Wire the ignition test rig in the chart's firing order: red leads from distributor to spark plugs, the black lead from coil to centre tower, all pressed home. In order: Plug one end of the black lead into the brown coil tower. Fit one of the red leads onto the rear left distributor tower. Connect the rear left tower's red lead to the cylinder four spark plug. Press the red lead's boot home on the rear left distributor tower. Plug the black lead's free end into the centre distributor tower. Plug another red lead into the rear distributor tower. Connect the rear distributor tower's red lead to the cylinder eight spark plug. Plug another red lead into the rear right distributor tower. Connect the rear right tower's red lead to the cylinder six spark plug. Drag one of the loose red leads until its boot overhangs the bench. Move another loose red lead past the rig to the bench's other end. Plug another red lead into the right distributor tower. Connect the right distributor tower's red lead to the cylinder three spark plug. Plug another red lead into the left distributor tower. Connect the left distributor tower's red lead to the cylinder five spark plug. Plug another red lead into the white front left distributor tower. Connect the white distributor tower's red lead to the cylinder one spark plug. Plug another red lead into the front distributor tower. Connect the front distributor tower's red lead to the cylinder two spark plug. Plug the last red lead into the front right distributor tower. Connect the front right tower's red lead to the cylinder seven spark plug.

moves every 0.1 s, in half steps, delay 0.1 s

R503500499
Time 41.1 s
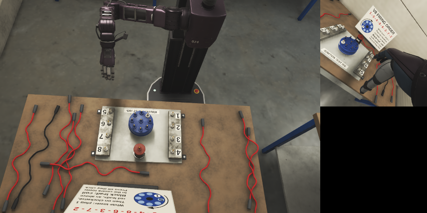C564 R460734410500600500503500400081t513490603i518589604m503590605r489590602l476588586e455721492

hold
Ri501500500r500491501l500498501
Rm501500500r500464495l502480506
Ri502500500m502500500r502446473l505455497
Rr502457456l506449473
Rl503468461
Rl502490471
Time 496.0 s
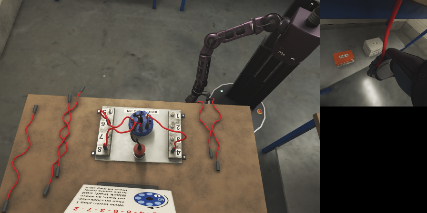C564 R582849422532594485418519445009t508530604i517550607m505554609r492534556l482533550e593754486

R504404526497484503500
R503398528494480504500
R504394530494478504500
R504392530492476503500
R505392528491474505500
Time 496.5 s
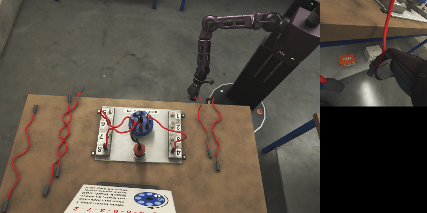C564 R582827429530594486426514434009t507531604i517551607m505554609r492534556l482533550e588739498

R505394528490472507500
R504392530490472507500
R504392530490474507500t503505500
R505394528490476507500t505507500
R505394528490476507500t507511499e533456568
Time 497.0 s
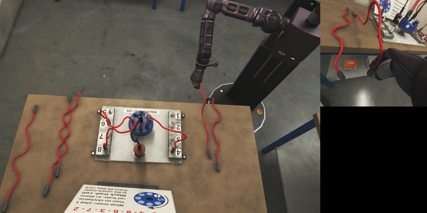C564 R582800436528595485442504418011t508527605i517549607m505552608r492534556l482533550e589721514

R505392528490478507500t507521495i499494498m500487494e538464567
R506392527492480507500t505530490m500490495e543472561
R504420520494484504500t502531489i500493498m500492496
R503458508
hold
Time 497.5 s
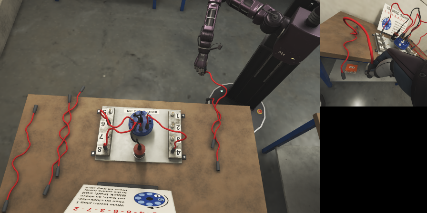C564 R582777443525595483456496410008t520529606i517550607m505549607r492534556l482533550e599712530

R502500496500500500500t491507496
Rt488508495
R503500499t487509493
Rt490517491
Rt495527488i500495498
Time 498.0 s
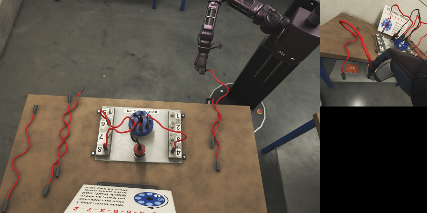C564 R582777443525595483457496410011t507523604i517546606m505548607r492534556l482533550e599711530

Rt499530489
R501496498
R503486499e500488500
R503470499e500470500
R503454497e500454500
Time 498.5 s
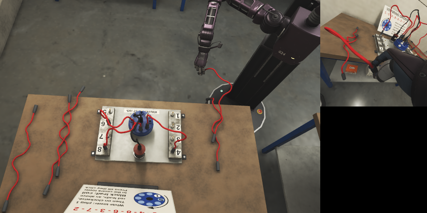C564 R582774443525595483456496410005t497533600i518547606m507554609r492534556l482533550e599709531

R503444497e502452501
R503448499e503458503
R503456499t511518494e501462503
R503456499e500458500
R502456496e498452499
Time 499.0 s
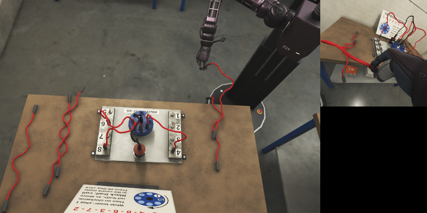C564 R582763443525595483456496410004t497534600i518547606m507554609r492534556l482533550e600700531

R502462496e495452496
R503478497e497468497
hold
hold
R501498498
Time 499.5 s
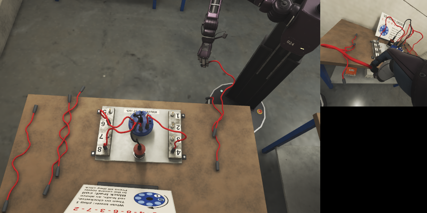C564 R582757443525595483456496410004t497534600i518547606m507554609r492534556l482533550e599691530

hold
hold
hold
hold
Rt507515494i499494498m499493497
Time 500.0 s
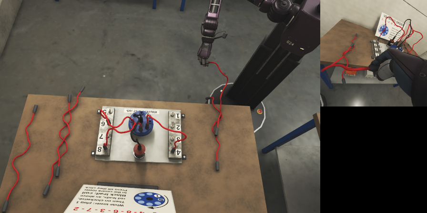C564 R582757443525595483456496410000t500538600i518547606m506547606r492534556l482533550e599691530

B501498501
B504491506
B508481513
B513470520
Rt507515493 B517461526
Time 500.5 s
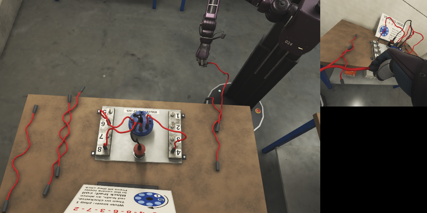C564 R577756440525595484460495409000t499538600i517547606m505548606r492534556l482533550e590691528

B520454531
B523449534
B524447535
B524446536
B523449535
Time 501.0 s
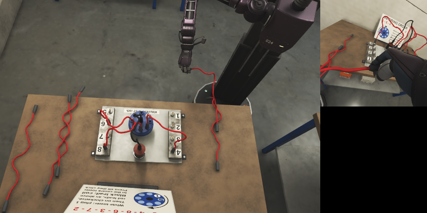C564 R552757427528595487471496404000t499538600i517547606m505547606r492534556l482533550e555691516

B521452533
B518458528
B514466522
B510477515
B506488509
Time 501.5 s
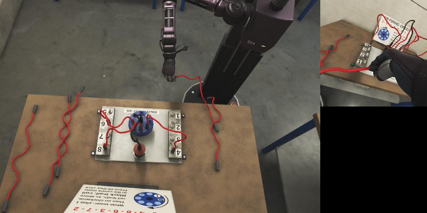C564 R535757416529595490480496402000t499538599i517547606m505547606r492534556l482533550e533691505

hold
hold
hold
hold
hold
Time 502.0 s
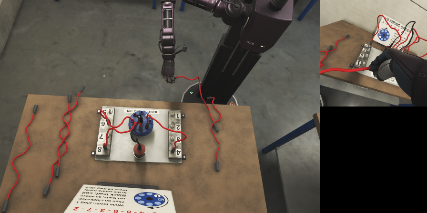C564 R535756414529595490481496402000t499538599i517547606m505547606r492534556l482533550e529691503

hold
hold
hold
R514478493
R524456485
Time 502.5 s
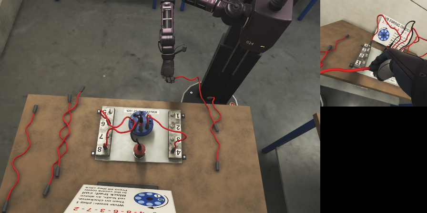C564 R535755414529595490481496402000t499538599i517547606m505547606r492534556l482533550e529691503

R536436479499500497500
R539430476
R540428474497500497500
R540424474
R540424474497498497500
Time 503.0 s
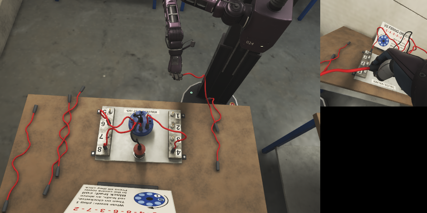C564 R543740409530595489481495402000t499538599i517547606m505547606r492534556l482533550e529691503

R539424476
R539424476
R539424478499500497500
R539424476
R537424477
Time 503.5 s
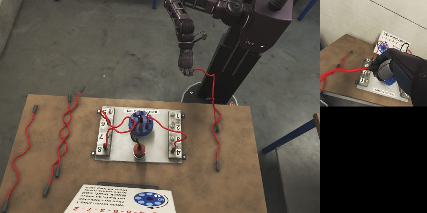C564 R552721404532594488481494402000t499538599i517547606m505547606r492534556l482533550e527691497

R534428478498498499500
R530434483
R523456488
R513476495
R506492496
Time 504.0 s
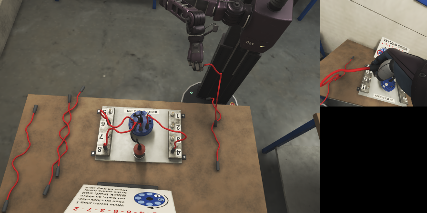C564 R559706400532594487482493402000t499538599i517547606m505547606r492534556l482533550e524691486

R502500496
hold
hold
hold
hold
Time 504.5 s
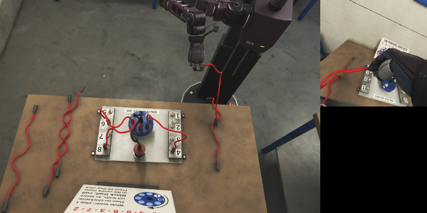C564 R559706399532594487482493402000t499538599i517547606m505547606r492534556l482533550e523691485

hold
R502498501
R502490501e500490504
R503476499e500476504
R503460499e501460503
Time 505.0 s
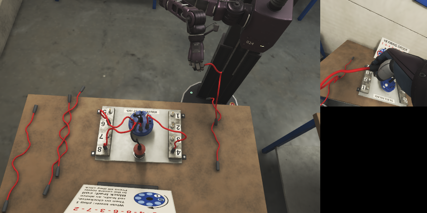C564 R559704399532594487482493402000t499538599i517547606m505547606r492534556l482533550e523689485

R504448500e500452500
R504440500e500450500
R503442499e501450498
R503448499e500452500
R503452499e501452503
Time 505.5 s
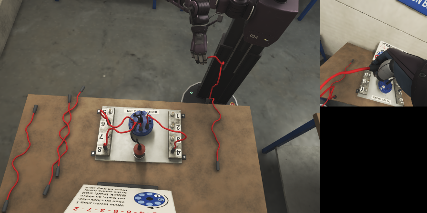C564 R559691399532594487482493402000t499538599i517547606m505547606r492534556l482533550e523677485

R503454499e500452504
R503456499e500452504
R503464499e500454509
R503478499e501470507
hold
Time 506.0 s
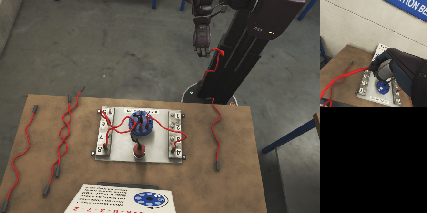C564 R559681399532594487482493402000t499538599i517547606m505547606r492534556l482533550e523666485

hold
hold
hold
R504498500
hold
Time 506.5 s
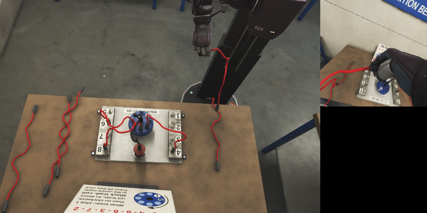C564 R559682399532594487482493402000t499538599i517547606m505547606r492534556l482533550e523666485

hold
hold
hold
hold
hold
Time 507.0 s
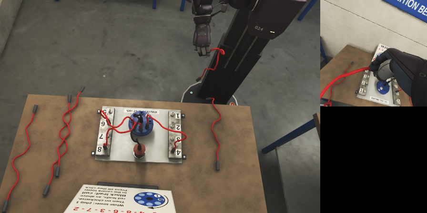C564 R559681399532594487482493402000t499538599i517547606m505547606r492534556l482533550e523666485

hold
hold
hold
hold
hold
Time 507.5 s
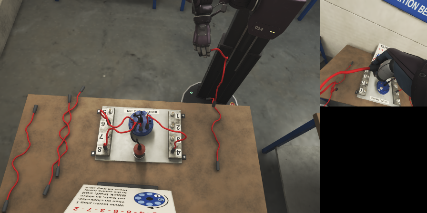C564 R559681399532594487482493402000t499538599i517547606m505547606r492534556l482533550e523666485

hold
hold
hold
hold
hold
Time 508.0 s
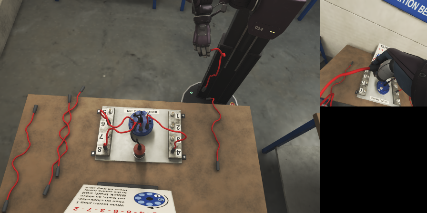C564 R559681399532594487482493402000t499538599i517547606m505547606r492534556l482533550e523666485

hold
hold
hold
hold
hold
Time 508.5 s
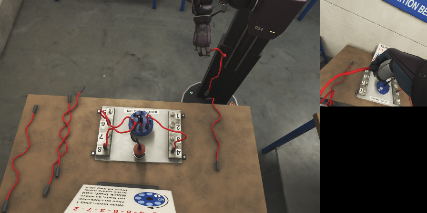C564 R559681399532594487482493402000t499538599i517547606m505547606r492534556l482533550e523666485

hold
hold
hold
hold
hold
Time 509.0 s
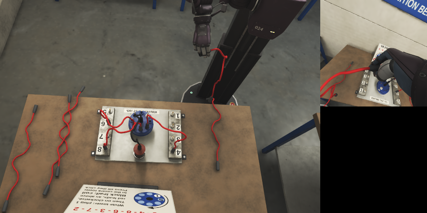C564 R559681399532594487482493402000t499538599i517547606m505547606r492534556l482533550e523666485

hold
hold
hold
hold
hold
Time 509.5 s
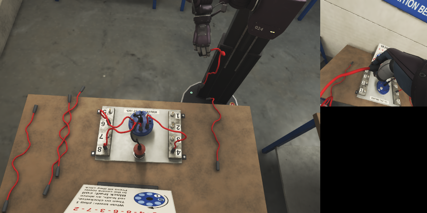C564 R559681399532594487482493402000t499538599i517547606m505547606r492534556l482533550e523666485

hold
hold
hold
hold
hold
